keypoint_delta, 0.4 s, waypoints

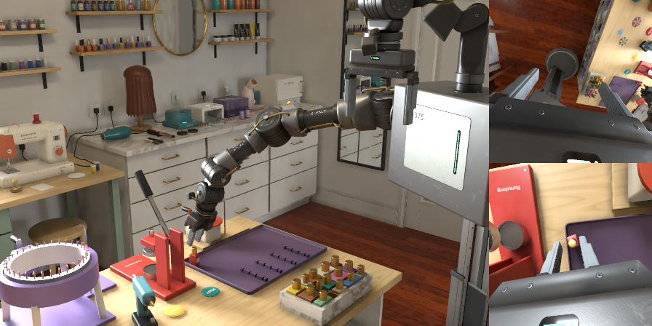R -181 778 1689, -31 93 22, 59 0 81, 33. L 252 197 988, 0 100 0, -74 0 68, 110. Base. Camera 881, 0 28 96, 100 1 0

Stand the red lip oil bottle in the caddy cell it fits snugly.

R499539502502501501502500501 L500500501 B500500500
